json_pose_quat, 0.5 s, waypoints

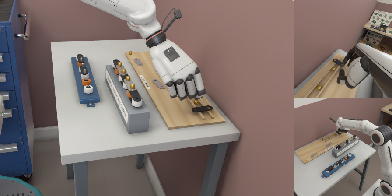R 785 -153 910, 39 11 -92, 25 -97 -1, 12, tips 24 42 155, 25 91 157, 8 62 105, -14 57 94, -30 56 85. Base. Camera 373 -928 1392, 28 81 -51, 96 -28 8
{"arm": {"position": [0.785, -0.153, 0.910], "rotation": [0.033, -0.971, -0.123, -0.203], "gripper": 0.012, "thumb": [0.024, 0.042, 0.155], "index": [0.025, 0.091, 0.157], "middle": [0.008, 0.062, 0.105], "ring": [-0.014, 0.057, 0.094], "little": [-0.030, 0.056, 0.085]}, "base": [0.000, 0.000, 0.000]}

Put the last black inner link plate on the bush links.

{"arm": {"position": [0.827, -0.187, 0.878], "rotation": [0.010, -0.976, -0.034, -0.216], "thumb": [0.024, 0.043, 0.155], "index": [0.025, 0.089, 0.156], "middle": [0.008, 0.062, 0.106], "ring": [-0.014, 0.058, 0.093]}}
